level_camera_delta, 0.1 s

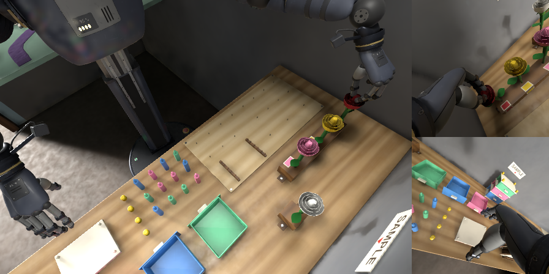R -418 528 138, 0 100 0, 54 0 -84, 96, tips 15 -12 123, 21 106 124, 4 106 125, -13 107 122, -28 104 102. L 402 538 445, 0 100 0, -48 0 88, 7, tips 15 -36 125, 24 -58 126, 7 -58 126, -10 -41 61, -21 -41 55. Base. Camera 742, -8 85 52, 100 10 0

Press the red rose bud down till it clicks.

R500500500 L500501500500500500493t499495498i500502500m500504499r500500500l500500500 B500500500
